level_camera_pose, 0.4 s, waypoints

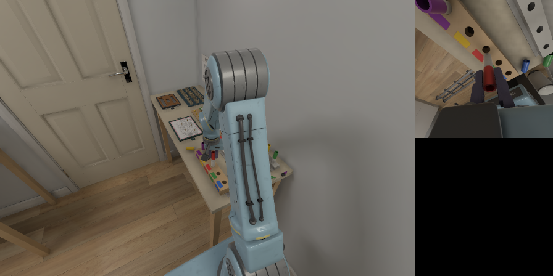R 17 566 523, 1 100 1, 100 -1 -6, 17. Camera 664, 0 66 75, 100 0 0
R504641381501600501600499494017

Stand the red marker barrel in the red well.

R504642381501600501600499494011
